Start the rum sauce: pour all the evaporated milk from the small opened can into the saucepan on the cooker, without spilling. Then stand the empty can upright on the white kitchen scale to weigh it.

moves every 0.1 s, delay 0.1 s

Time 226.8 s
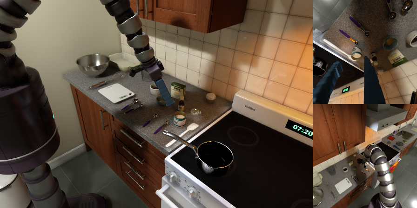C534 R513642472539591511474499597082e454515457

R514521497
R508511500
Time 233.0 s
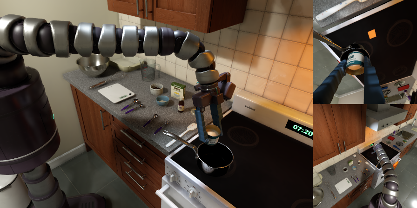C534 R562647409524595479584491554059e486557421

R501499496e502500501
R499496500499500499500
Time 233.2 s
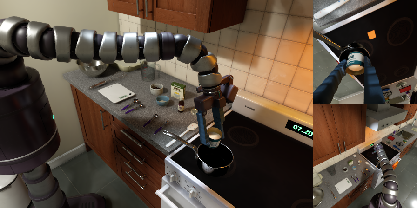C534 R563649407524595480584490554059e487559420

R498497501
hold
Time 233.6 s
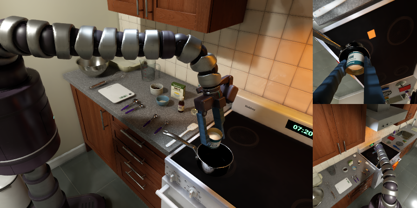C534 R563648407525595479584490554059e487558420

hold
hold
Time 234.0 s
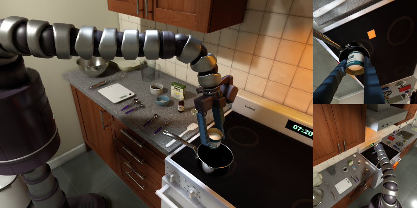C534 R563648407525595479584490554059e487558420

hold
hold
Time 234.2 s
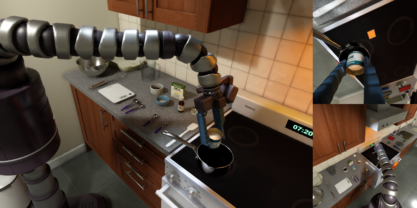C534 R563648407525595479584490554059e487558420

hold
hold
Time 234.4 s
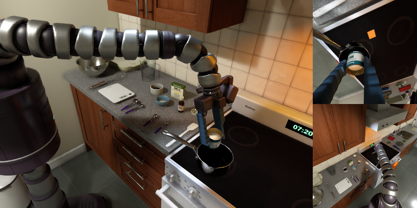C534 R563648407525595479584490554059e487558420

hold
hold
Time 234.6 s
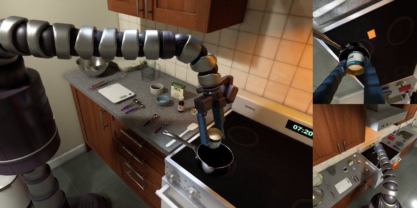C534 R563648407525595479584490554059e487558420

hold
hold
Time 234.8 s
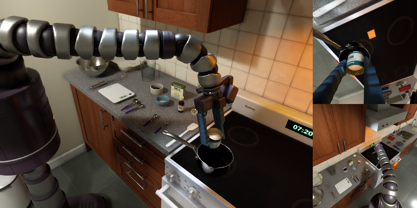C534 R563648407525595479584490554059e487558420

R499499502503500500500
R499501503507501500500
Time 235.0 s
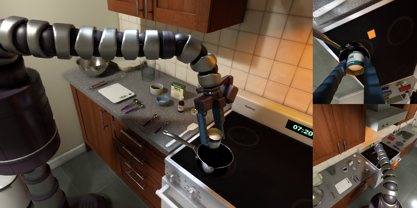C534 R563648407525595479584490554059e487558420

R499502502512502499500
R499502503515502499500e499500472
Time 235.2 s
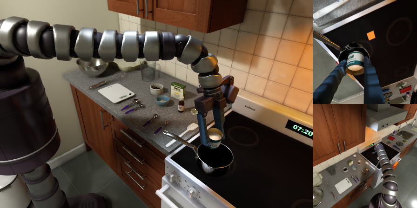C534 R563649407524596484584488553059e487559417

R499500503517503499500e500500472
R501499503517505498500
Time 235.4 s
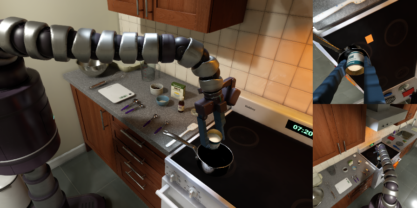C534 R563650408525597494585482550059e487558412

R502497502516506498500
R502497502515506498500
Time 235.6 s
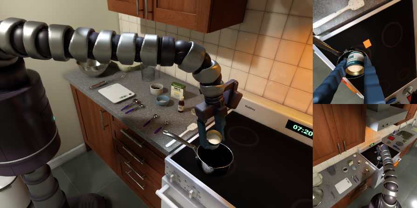C534 R564650408526597505587475543059e486557406

R502497500513506497500
R502496499512506497500
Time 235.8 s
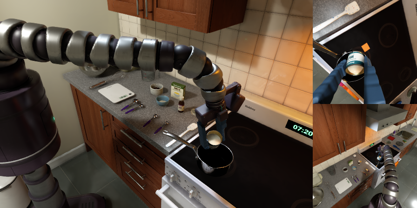C534 R564650408527595514588470536059e486559400

R501495499511505498500
R499497499510505498500
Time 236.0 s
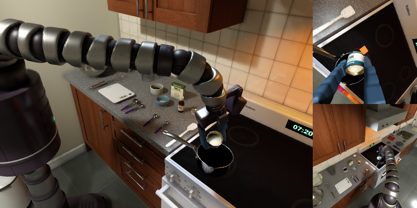C534 R565650408530593521589465529059e485559395

R500496499509505498500
R499495499508504498500
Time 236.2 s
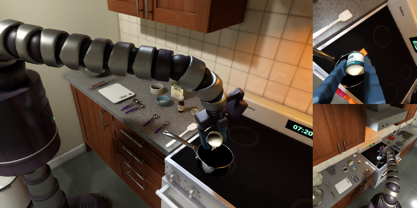C534 R565650408532591527589461523059e484560391

R500497499508503497500
R500497499508503497500
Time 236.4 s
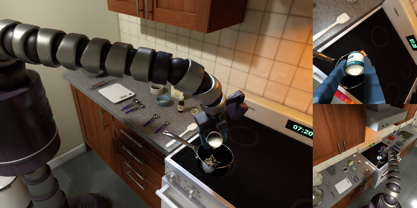C534 R566649407534588532590459517059e483560388

R500497499508504498500
R499496499507504498500
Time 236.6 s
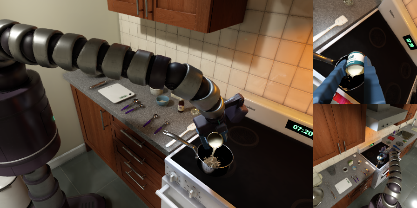C534 R566649407537586536589456512059e481561384

R499496499507504497500
R499496498508504497500
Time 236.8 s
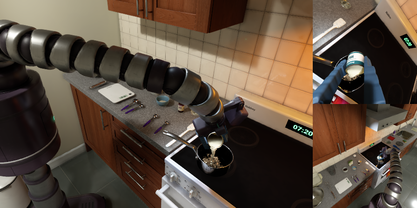C534 R566649407539583539589454507059e480561381

R499497498508504497500
R499497498507503497500
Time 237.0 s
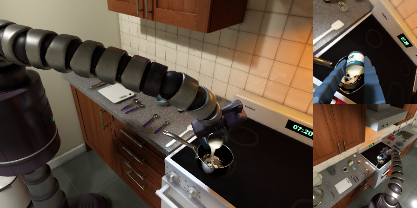C534 R566649406543580543588452502059e479562378

R499496498507503497500
R500496497507504497500
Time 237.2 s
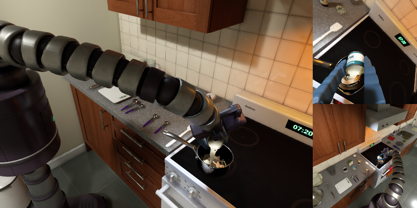C534 R566648406545576546587451497059e477563375

R500497497507504497500
R499497499508504496500
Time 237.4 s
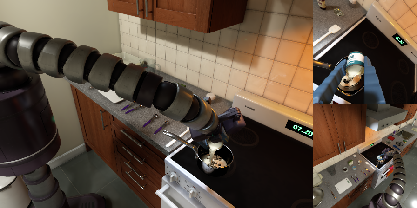C534 R567648405548573548586449491059e475564373

R498496498508504496500
R498496497508504496500
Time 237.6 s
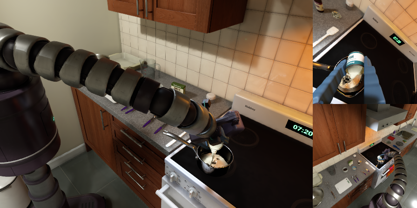C534 R567648405552569551584448486059e473567370

R499496496508504496500
R498496497508504495500e489513488
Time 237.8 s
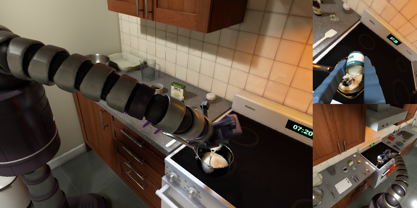C534 R567648404555565553582447480059e471569367

R498496496508505495500
R497498497508505495500
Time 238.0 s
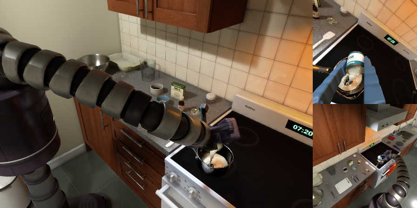C534 R567647403559560555580445474059e468572364

R497498498509505494500
R498495496509505493500
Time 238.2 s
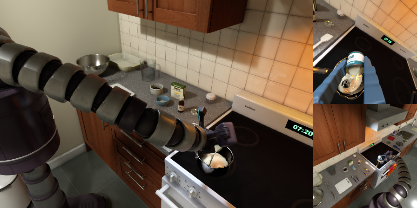C534 R567647402563554556577444468059e465576362

R497495494510505493500e492511490
R497494494510506493500e494507492
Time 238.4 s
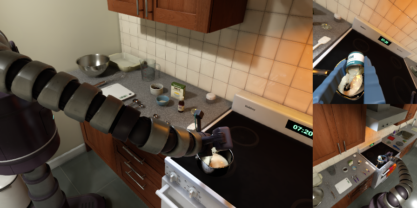C534 R567647401567548557573443461059e461581360

R497494492510506493500e487517491
R496493495511505492500e483528492
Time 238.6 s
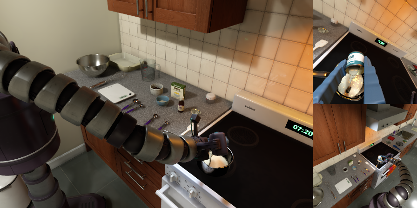C534 R566646400573539557567443453059e459582358

R496494495511505491500e486529494
R495493495511504490500e492523495
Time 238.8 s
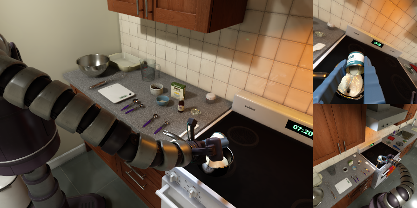C534 R566645399577531556562443446059e456588356

R495494496510503491500e498519497
R495494497509502492500e500518498
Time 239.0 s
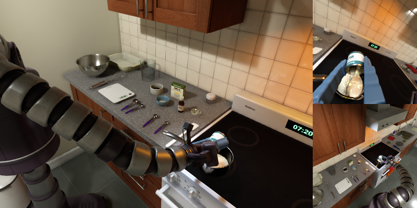C534 R565644397580520556556444439059e453593355

R496494497507501493500e502514499
R497494499506500494500e505512501
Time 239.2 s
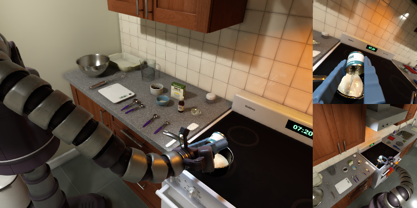C534 R564643396583512555552445434059e453596355

R498495499504500496500e504508501
Re501506501
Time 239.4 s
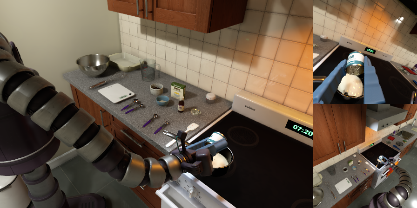C534 R564642395583506555549446432059e454598355

R498498500501500499500
R498498500500500499500
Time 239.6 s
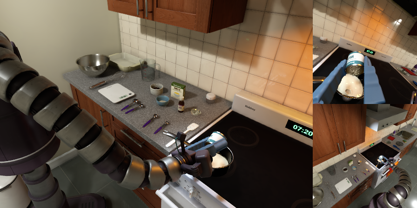C534 R564642395583504555548446431059e454599355

hold
hold
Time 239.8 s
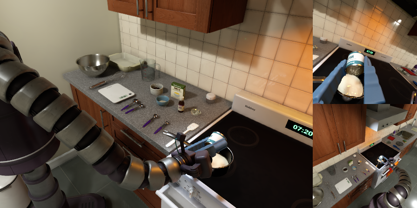C534 R564642395583503555548446431059e454600355

hold
hold
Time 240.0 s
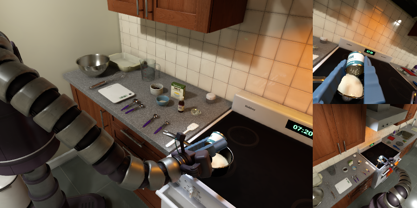C534 R564642395583503555548446431059e454600355

hold
R499497501
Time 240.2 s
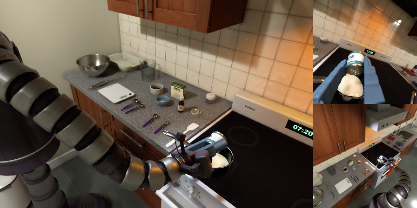C534 R564642395583503555548446431059e454600355

hold
hold
